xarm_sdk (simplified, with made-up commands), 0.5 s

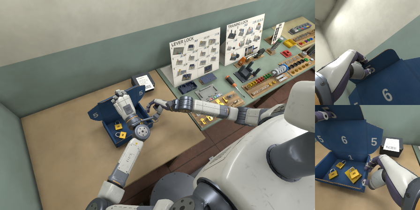R 503 -26 83, 5 63 -77, 99 -13 -5, 30, tips 15 25 125, 24 70 125, 6 70 125, -10 40 66, -21 39 60. L 607 99 241, 89 -4 -45, -45 2 -89, 0, tips 16 -42 124, 23 -55 125, 8 -54 126, -10 -41 56, -22 -42 52. Base. Camera 170 309 934, 35 -40 -84, -61 -78 12
right.set_servo_cartesian([503.5, -26.5, 82.7, -176.6, -39.1, 80.6])
right.set_gripper_position(267)
right.move_thumb(15.0, 24.5, 124.6)
right.move_index(23.8, 69.7, 125.3)
right.move_middle(5.9, 69.7, 125.1)
right.move_ring(-9.8, 39.9, 66.4)
right.move_little(-21.4, 39.0, 60.0)
left.set_servo_cartesian([607.3, 99.0, 240.7, -116.8, 0.0, -92.7])
left.set_gripper_position(0)
left.move_thumb(15.6, -42.5, 123.9)
left.move_index(22.8, -55.2, 125.2)
left.move_middle(7.6, -54.2, 126.3)
left.move_ring(-9.5, -41.5, 56.3)
left.move_little(-21.7, -41.6, 51.5)
base.move(0.0, 0.0, 0.0)

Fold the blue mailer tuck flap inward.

right.set_servo_cartesian([503.3, -26.8, 69.5, -176.9, -38.1, 80.7])
right.set_gripper_position(298)
right.move_thumb(1.0, 21.6, 123.6)
right.move_index(23.7, 69.6, 125.3)
right.move_middle(5.9, 70.0, 125.8)
right.move_ring(-9.9, 40.0, 66.6)
right.move_little(-21.2, 39.0, 60.0)
left.set_servo_cartesian([612.8, 101.2, 204.4, -106.0, 0.0, -92.4])
left.move_thumb(18.2, -71.4, 109.3)
left.move_index(20.4, -39.3, 118.2)
left.move_middle(4.4, -34.2, 113.5)
left.move_ring(-10.5, -43.4, 55.5)
left.move_little(-21.6, -41.6, 51.0)
base.move(0.0, -0.2, 0.0)
